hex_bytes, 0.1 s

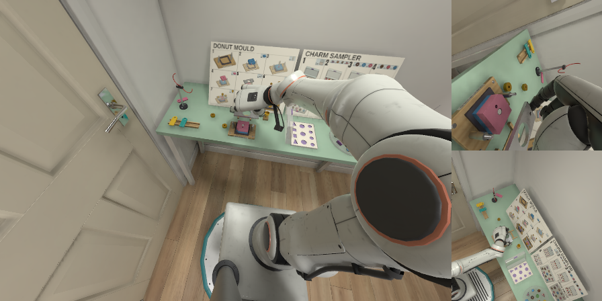R 101 503 553, 11 83 54, -98 0 20, 79, tips 22 -2 177, 22 133 178, 9 63 90, -14 60 80, -31 59 72. Base. Camera 584, 0 83 55, 100 0 0

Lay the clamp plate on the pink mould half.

88D81F77C800800800895800800800800800800800800800800800800800800800800800800
